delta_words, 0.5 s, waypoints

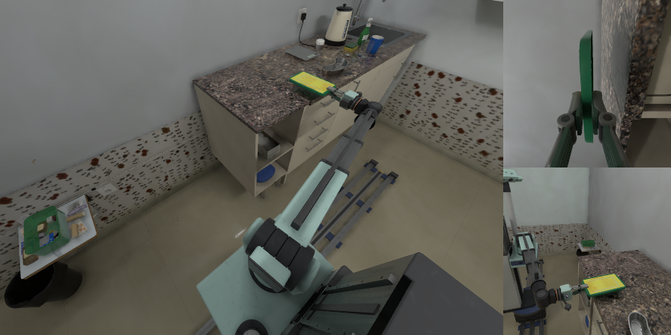R 405 505 887, -69 -5 72, -3 100 3, 9. Base. Camera 976, 0 80 61, 100 0 0

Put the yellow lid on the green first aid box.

R left 1 tipaway 0 close 9 B499601501
